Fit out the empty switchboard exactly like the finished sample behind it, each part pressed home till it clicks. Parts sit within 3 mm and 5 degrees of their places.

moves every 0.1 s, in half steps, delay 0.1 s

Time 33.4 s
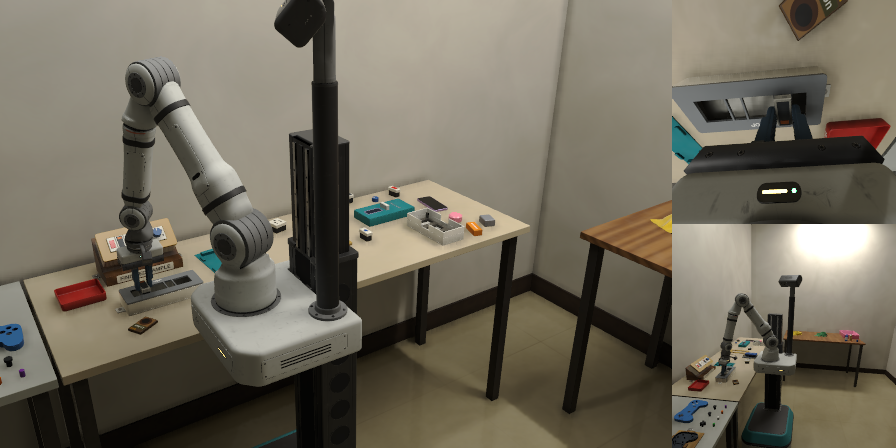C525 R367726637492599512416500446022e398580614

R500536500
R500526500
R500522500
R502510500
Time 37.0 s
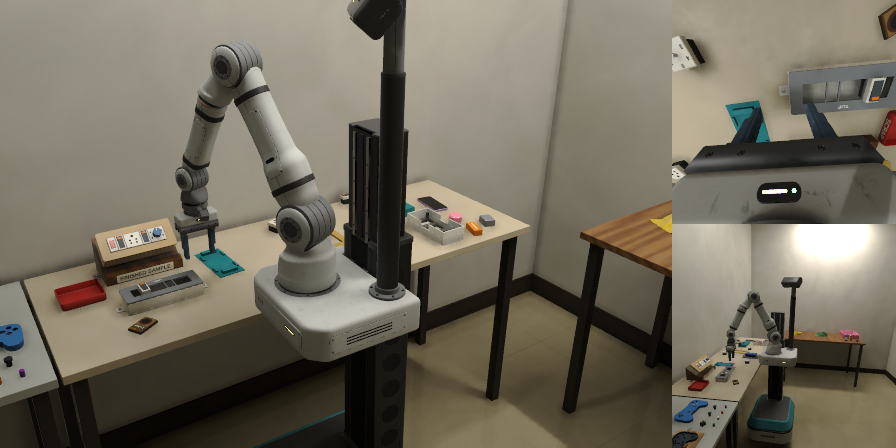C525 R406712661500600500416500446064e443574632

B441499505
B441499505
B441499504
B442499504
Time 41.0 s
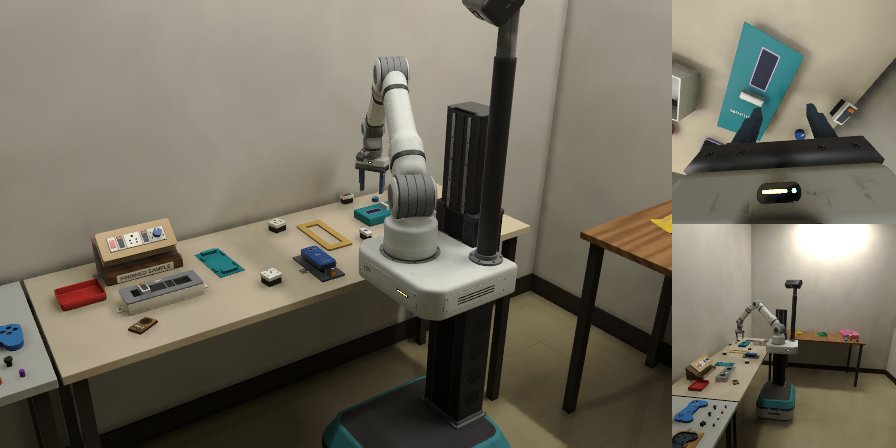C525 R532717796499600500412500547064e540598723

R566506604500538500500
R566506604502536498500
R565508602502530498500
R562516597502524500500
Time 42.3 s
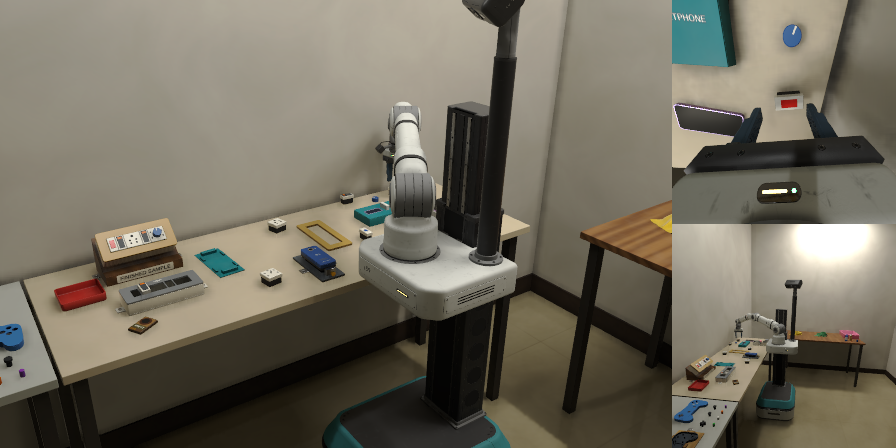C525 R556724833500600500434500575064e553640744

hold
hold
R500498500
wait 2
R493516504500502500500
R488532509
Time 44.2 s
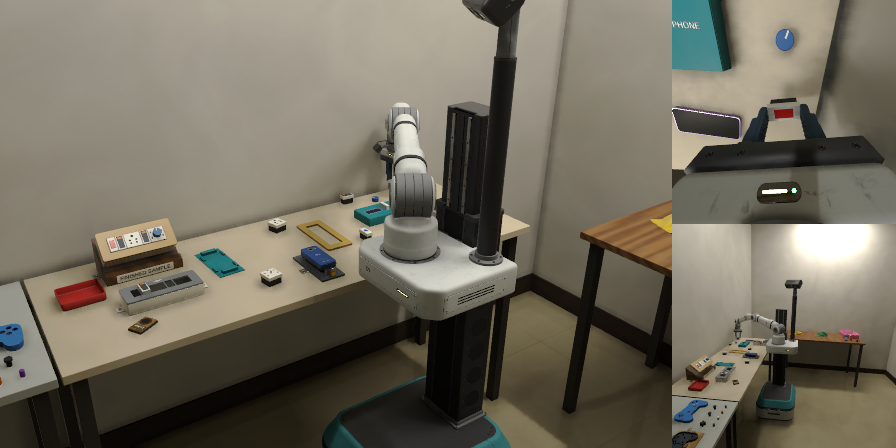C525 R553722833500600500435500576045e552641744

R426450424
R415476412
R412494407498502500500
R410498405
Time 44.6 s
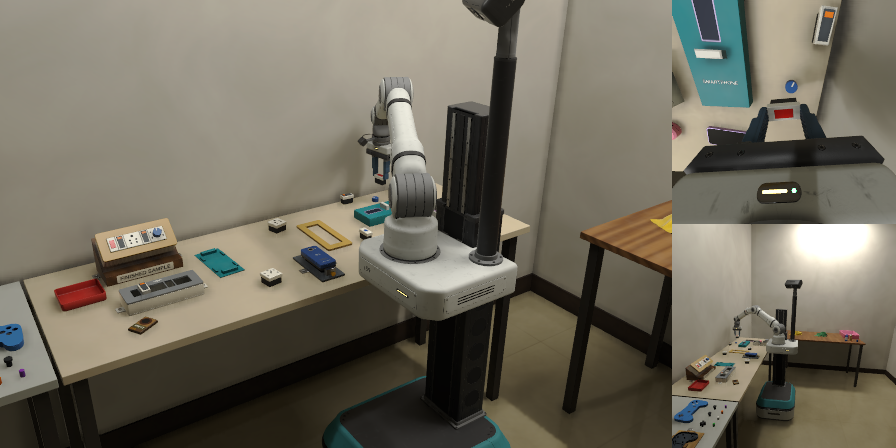C525 R535713814500600500436500576045e542611732

R410500407498502500500
R410500407498502500500
R412500407
R412498407500502502500
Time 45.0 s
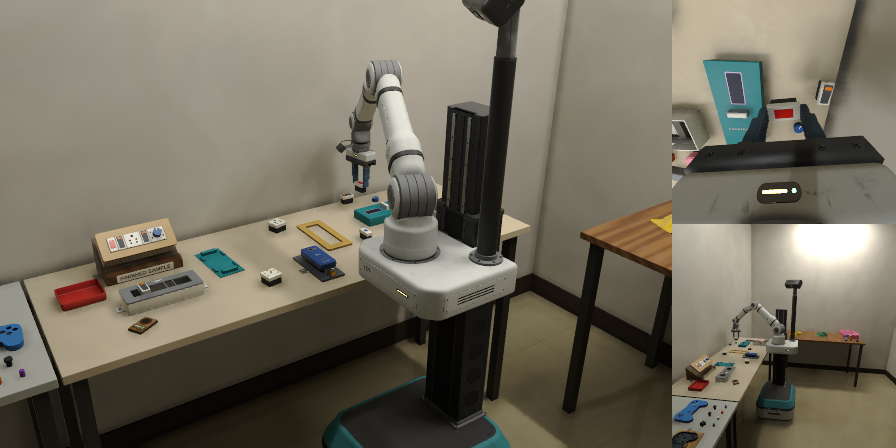C525 R516713794500600500437500577045e533599722

R410498409500504502500
R410500407
R410500407
R410500409498502500500
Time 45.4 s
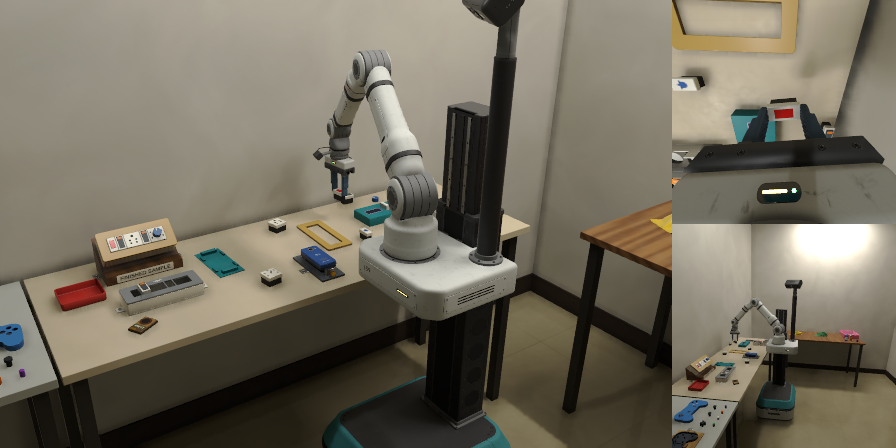C525 R499713777500600501438500578045e525592714

R410500409
R410500407498502500500
R412498407500502500500
R412498407
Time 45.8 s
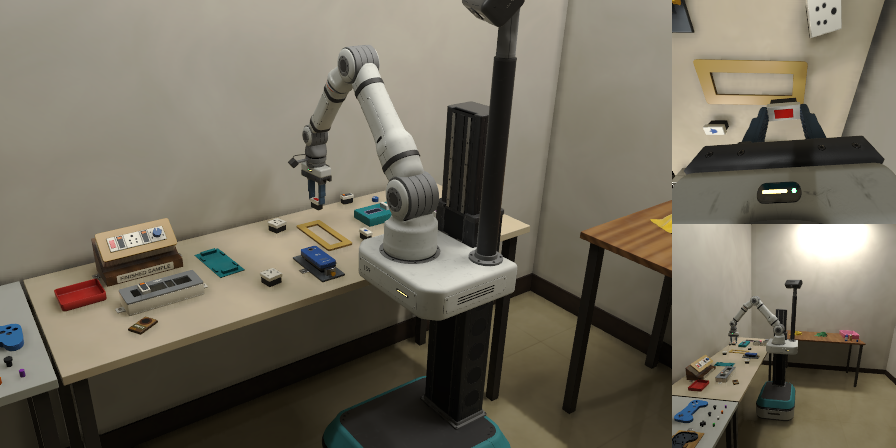C525 R478713755500600500439500580045e513587702

R410500407498502502500
R410500407498502502500
R412500409
R410498409500502500500
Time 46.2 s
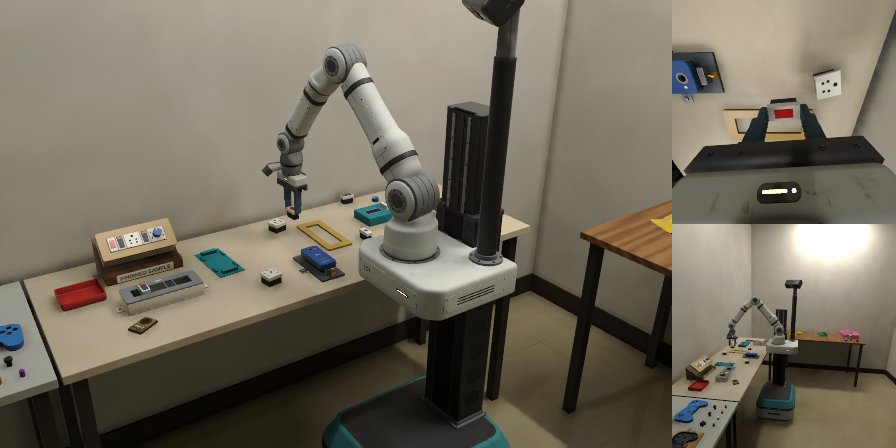C525 R461713737500600500440500580045e506585694

R410500407
R410500407498502500500
R410500407498502502500
R410500409498504502500
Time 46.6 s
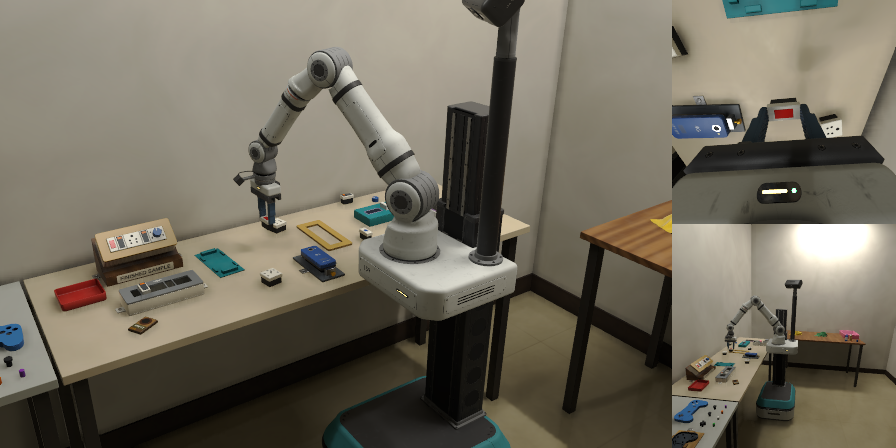C525 R442713717500600500441500581045e496586684

R412500407
R412500407500502500500
R412500407500502500500
R410498409
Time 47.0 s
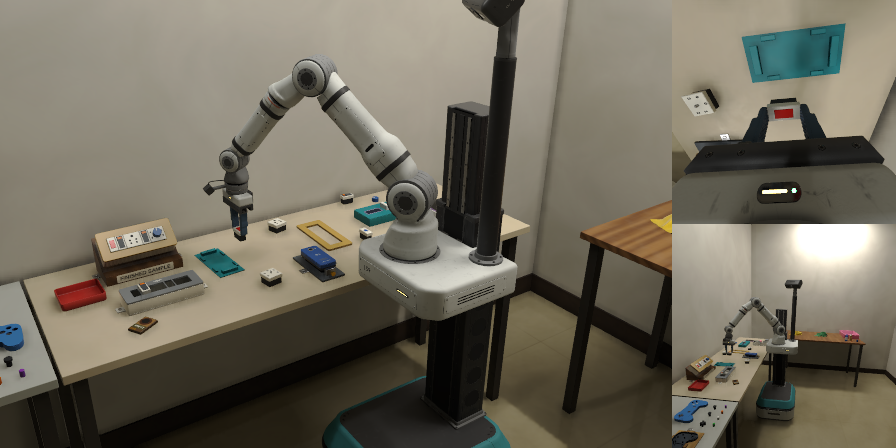C525 R421713695500600500443500582045e484590671

R410500409
R410500409498502502500
R412500407
R412498407500502500500
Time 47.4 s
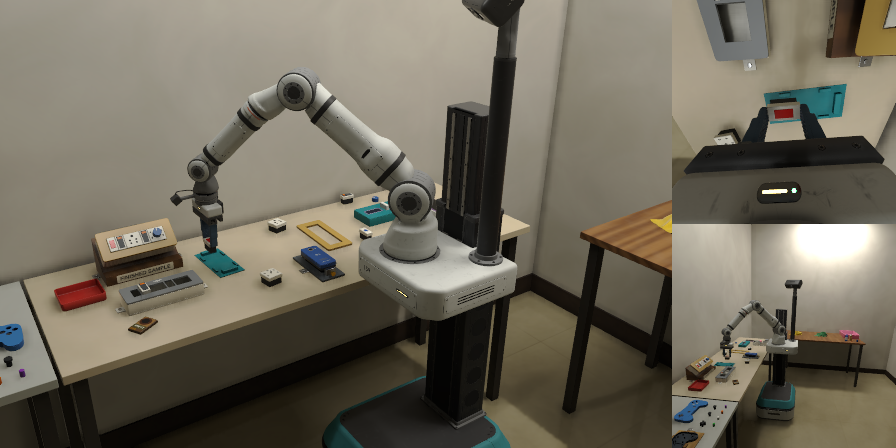C525 R402713675500600500444500583045e474598661

R412500407500504500500
R412500409
R412500409
R410500409
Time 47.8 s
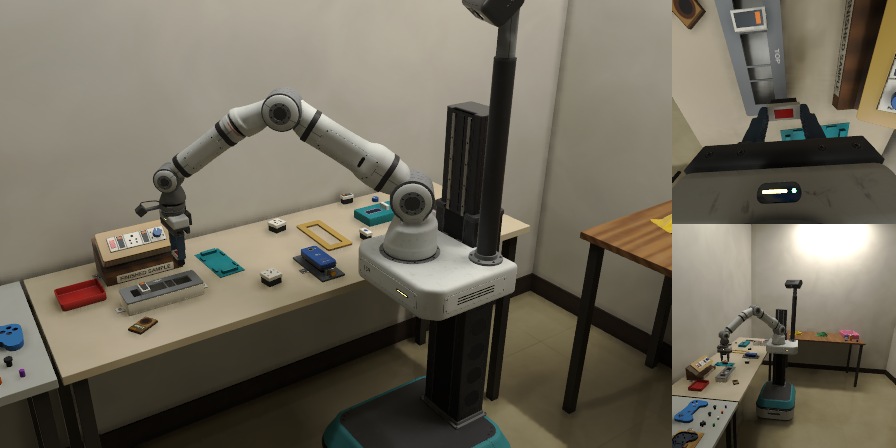C525 R383713655501600500446500584045e464610651

R412504409498502502500
R415508412
R431516429
R452524449
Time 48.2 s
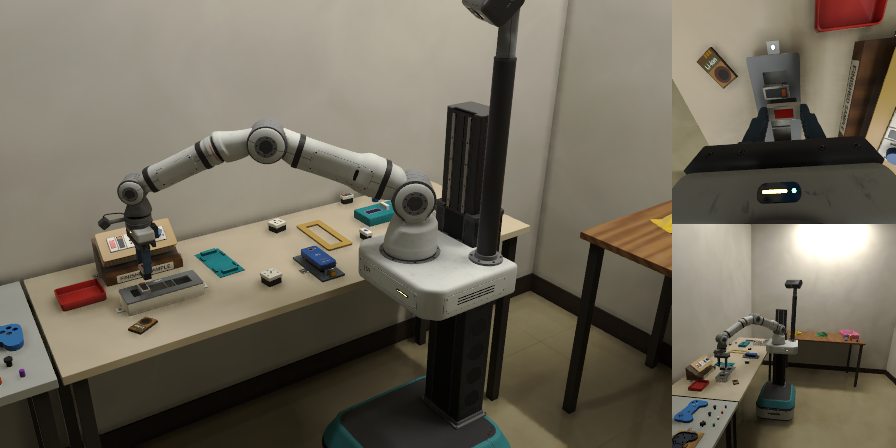C525 R366715637500600500446500584045e455629642

R474516475
hold
R500498500500500500500
hold
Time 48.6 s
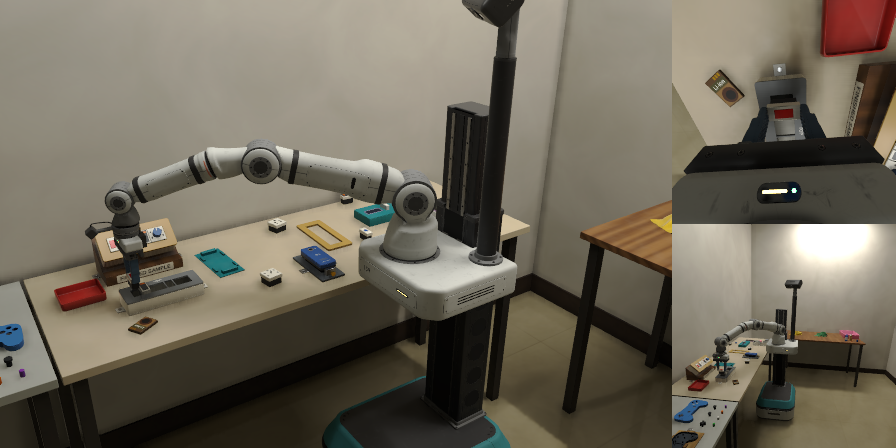C525 R363717634500600500446500584045e453636640

hold
R502502498
R503506495
R501516496
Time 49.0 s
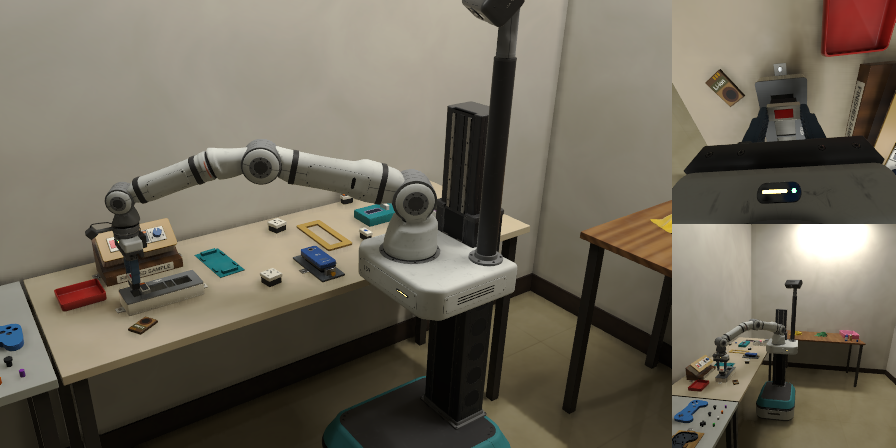C525 R363717634500600500446500584045e453636640

R500522498
R500528500
R500528500
R500528500
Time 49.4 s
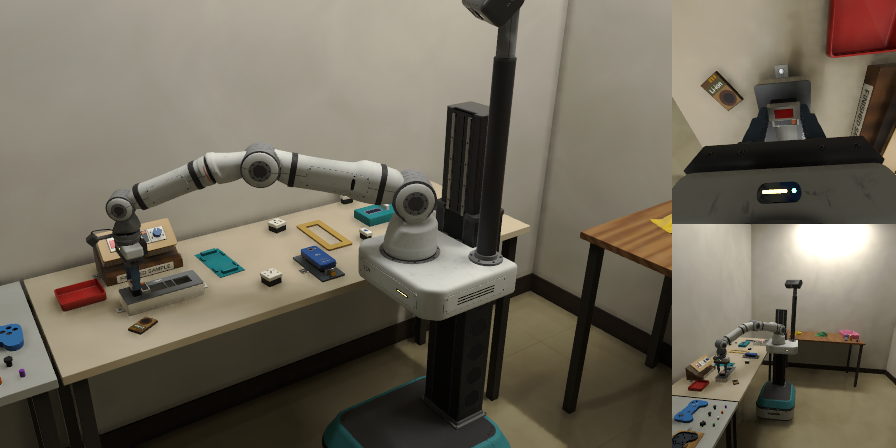C525 R363722633500600500446500584045e452638640

R500538500
R500540498
R500534498
R500544498
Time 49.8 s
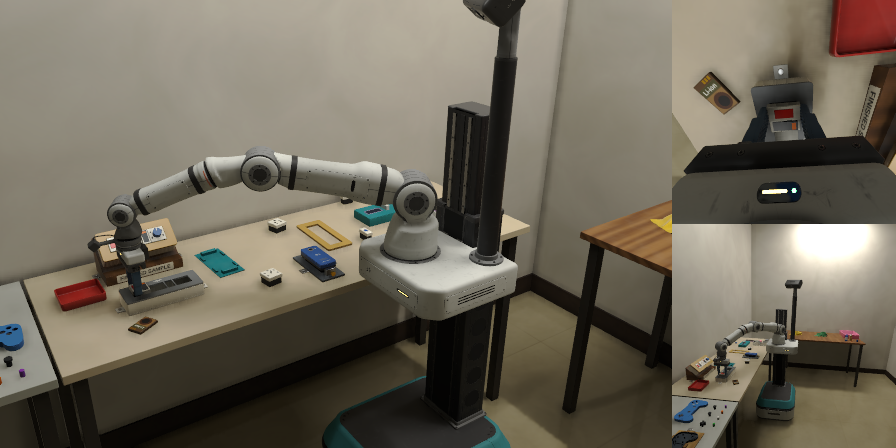C525 R363726633500600500446500584045e452641640

R500552498
R500544498
R500542498
R500520498
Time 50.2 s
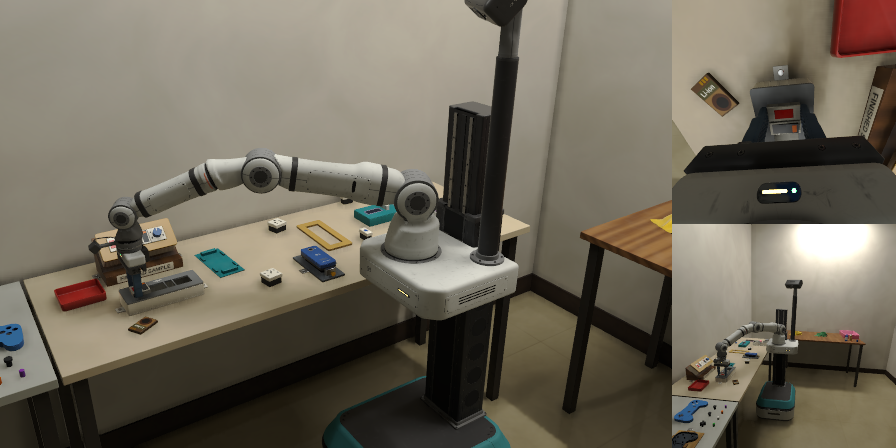C525 R363727633499600500446500584045e451642640

R500500498
R500496498
hold
hold
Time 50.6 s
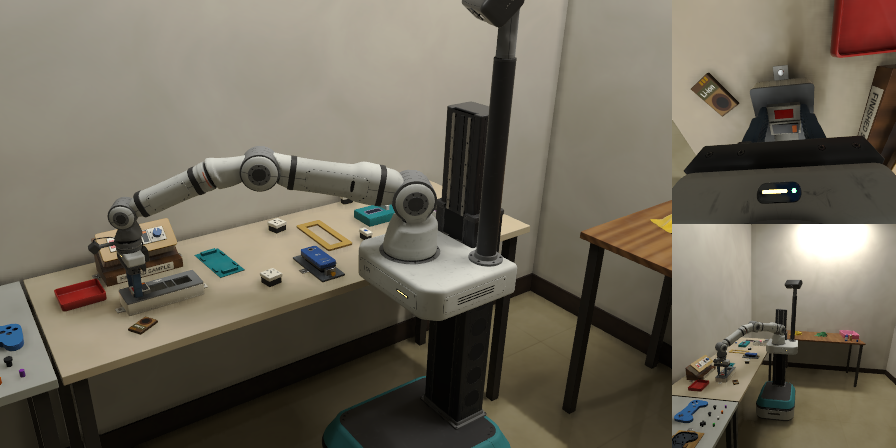C525 R363727633500600500446500584045e452641640

R500496498500500500510
hold
hold
hold
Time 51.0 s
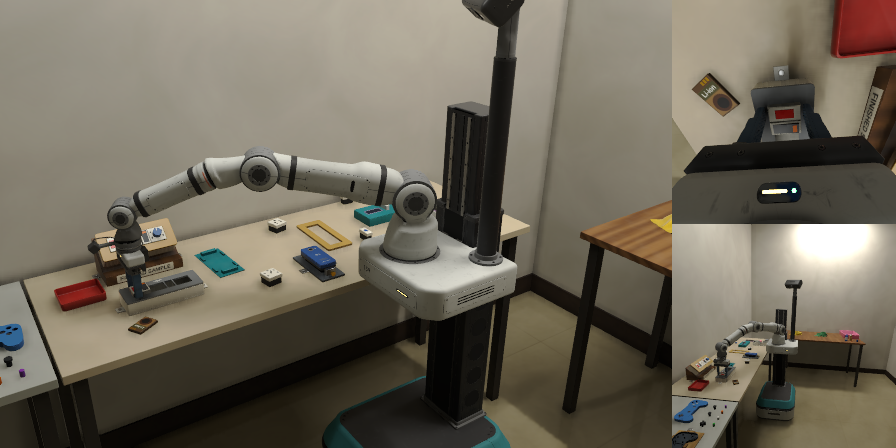C525 R363727633500600500446499584055e452641640

R500488502
R500470502
R509460514
R529464537500498500500
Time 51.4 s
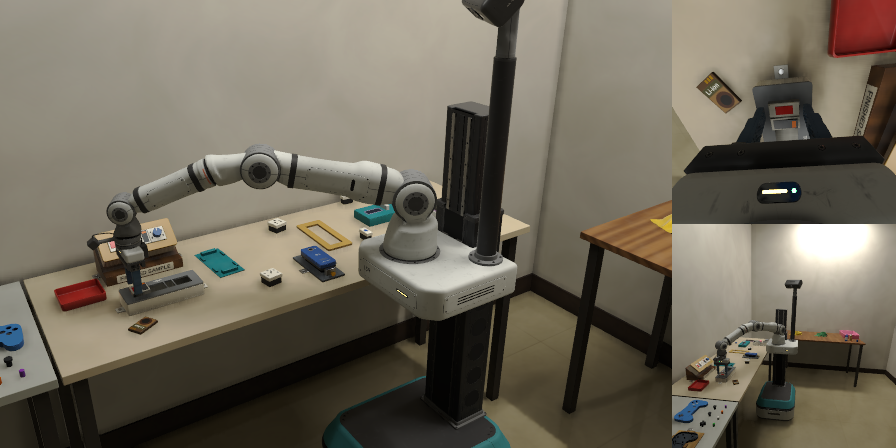C525 R363723633500600500446500584055e452639640

R551474563500494500510
R570484585500488500500
R579494597500480498500
R581498601500474498500
